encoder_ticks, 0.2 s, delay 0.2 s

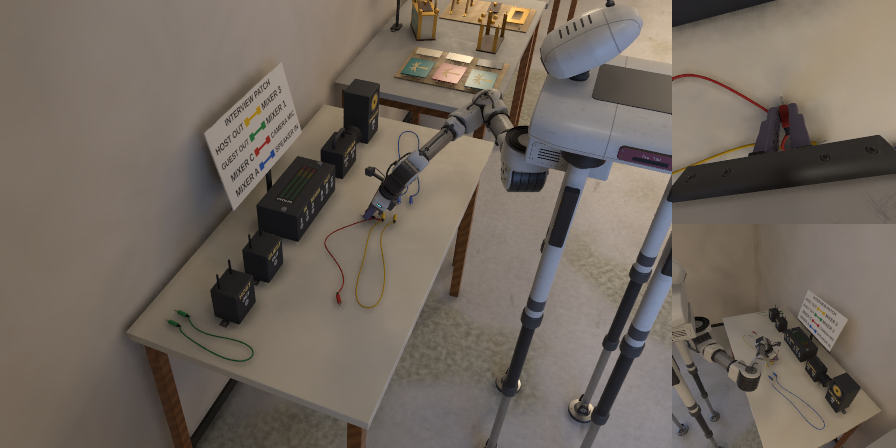R joints 67 90 -109 133 47 -66 75, 684 -8 19, 50 2 -87, 4 -100 1, 14. Torso joints 639. Base. Camera 138 1508 1361, 30 -70 -65, -92 -40 0
2815,3076,803,3566,2580,1299,2905,14,639,0,0,2048

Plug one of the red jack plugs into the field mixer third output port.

2816,3080,809,3569,2588,1297,2903,0,639,0,0,2048
